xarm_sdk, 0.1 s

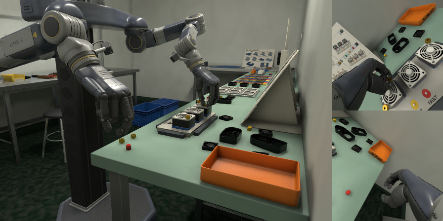R 449 -416 99, 0 0 -100, 100 -1 0, 23, tips 15 28 125, 23 66 126, 6 66 125, -10 40 66, -21 39 59. L 511 33 69, 0 1 -100, -97 23 0, 6, tips 15 -37 124, 23 -59 125, 6 -58 125, -10 -40 59, -21 -40 53. Base. Camera 775 -791 267, -45 85 -26, 88 47 0
right.set_servo_cartesian([448.9, -416.0, 98.9, -179.9, -0.2, 89.6])
right.set_gripper_position(205)
right.move_thumb(14.8, 27.7, 124.5)
right.move_index(23.3, 66.1, 125.7)
right.move_middle(6.5, 65.6, 125.2)
right.move_ring(-9.5, 40.0, 66.2)
right.move_little(-21.4, 39.2, 59.5)
left.set_servo_cartesian([510.6, 33.2, 68.6, 179.8, 0.5, -103.3])
left.set_gripper_position(57)
left.move_thumb(15.0, -36.6, 123.7)
left.move_index(23.4, -58.5, 125.3)
left.move_middle(5.7, -57.6, 124.8)
left.move_ring(-9.5, -40.4, 58.8)
left.move_little(-21.2, -39.8, 53.3)
base.move(0.0, 0.0, 0.0)

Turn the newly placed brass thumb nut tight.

right.set_servo_cartesian([448.8, -416.1, 99.0, -179.9, -0.2, 89.6])
right.set_gripper_position(202)
right.move_thumb(14.4, 27.8, 124.5)
right.move_index(23.3, 66.0, 125.7)
right.move_middle(6.3, 65.4, 125.2)
right.move_ring(-9.6, 40.1, 66.2)
right.move_little(-21.3, 39.3, 59.4)
left.set_servo_cartesian([511.0, 32.6, 69.1, 179.9, 0.0, -123.0])
left.set_gripper_position(0)
left.move_thumb(16.0, -47.8, 119.7)
left.move_index(22.5, -52.3, 123.3)
left.move_middle(5.6, -52.7, 122.6)
left.move_ring(-9.6, -40.9, 57.6)
left.move_little(-20.8, -39.8, 53.2)
base.move(-0.1, 0.1, 0.0)
